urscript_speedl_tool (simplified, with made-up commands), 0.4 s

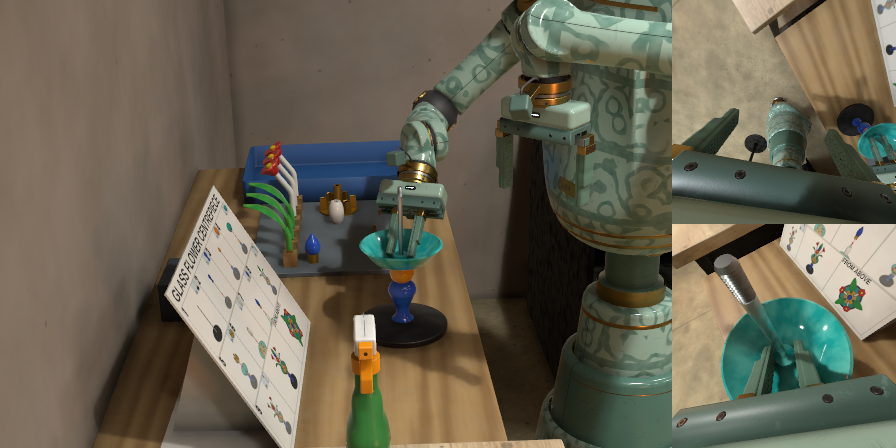R 81 702 1635, -24 70 -67, -94 -1 34, 25. L 257 486 1330, 1 100 0, -71 0 70, 110. Base. Camera 847, -2 37 93, 100 4 0

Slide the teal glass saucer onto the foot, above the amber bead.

right: speedl(in_tool([-0.006, 0.000, 0.006, 0.00, 0.00, 0.00]), a=5)
right: rq_move(219)
left: speedl(in_tool([0.000, 0.000, 0.000, 0.00, 0.00, 0.00]), a=5)
left: rq_move(0)
set_base([0.000, 0.000, 0.000])
